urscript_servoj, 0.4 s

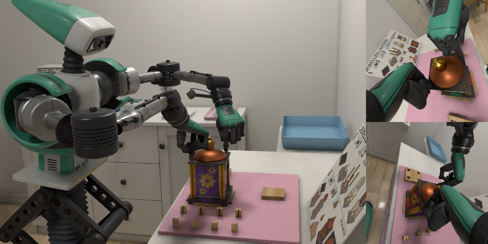R joints 96 39 -89 123 72 -57 29, 393 40 165, 0 0 -100, 50 87 0, 0, tips 21 44 80, 17 48 125, 6 44 74, -10 40 66, -22 38 60. L joints 99 63 -92 111 99 -53 -14, 486 143 166, 0 0 -100, -50 87 0, 0, tips 21 -44 80, 17 -48 124, 6 -44 74, -10 -40 67, -23 -39 60. Torso joints 243. Base. Camera 700 -1192 585, -25 94 -24, 97 25 -4
servoj([1.6702, 0.6819, -1.5475, 2.1533, 1.2592, -1.0018, 0.5036]) # right
rq_move(255) # right
set_thumb([0.021, 0.044, 0.080]) # right
set_index([0.017, 0.048, 0.125]) # right
set_middle([0.006, 0.044, 0.074]) # right
set_ring([-0.010, 0.040, 0.066]) # right
set_little([-0.022, 0.038, 0.060]) # right
servoj([1.7224, 1.0913, -1.5996, 1.9386, 1.7298, -0.9305, -0.2505]) # left
rq_move(255) # left
set_thumb([0.021, -0.044, 0.080]) # left
set_index([0.017, -0.048, 0.124]) # left
set_middle([0.006, -0.044, 0.074]) # left
set_ring([-0.010, -0.040, 0.067]) # left
set_little([-0.023, -0.039, 0.060]) # left
set_torso([0.243])
set_base([0.000, 0.000, 0.0000])

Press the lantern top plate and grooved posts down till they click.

servoj([1.6614, 0.6790, -1.5498, 2.1392, 1.2705, -0.9923, 0.4820]) # right
set_thumb([0.022, 0.044, 0.081]) # right
set_index([0.018, 0.047, 0.124]) # right
set_ring([-0.010, 0.040, 0.067]) # right
servoj([1.7090, 1.0849, -1.6003, 1.9245, 1.7332, -0.9163, -0.2621]) # left
set_thumb([0.021, -0.044, 0.081]) # left
set_index([0.017, -0.047, 0.125]) # left
set_middle([0.007, -0.043, 0.074]) # left
set_base([0.000, 0.000, -0.0001])
